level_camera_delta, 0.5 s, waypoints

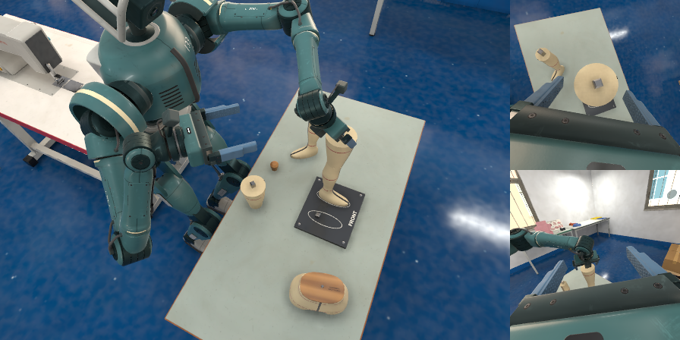R -60 528 444, 95 7 31, 32 -10 -94, 110. L 190 751 605, 44 84 31, 56 1 -83, 110. Base. Camera 1175, -5 84 54, 100 6 0

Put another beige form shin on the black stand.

R501500500500500500500 L502486523500544500500 B500500500
